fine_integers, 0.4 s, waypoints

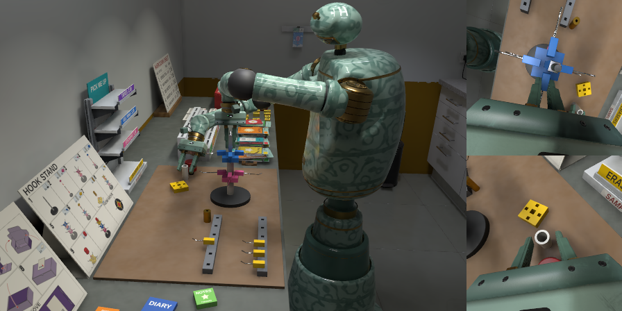R 609 -113 855, 23 67 -71, 94 -33 0, 45. L 419 -1 1007, -2 25 -97, 100 6 0, 13. Base. Camera 327 1412 1549, 5 -92 -38, -100 -6 0
60895,-11342,85477,-20833,-14818,-8612,4466,41924,-115,100712,-20182,-21445,-2510,1276,0,0,0

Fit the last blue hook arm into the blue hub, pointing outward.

60859,-11407,85527,-20710,-14827,-8579,4466,41724,-127,99712,-20213,-21488,-2594,0,9,13,-5
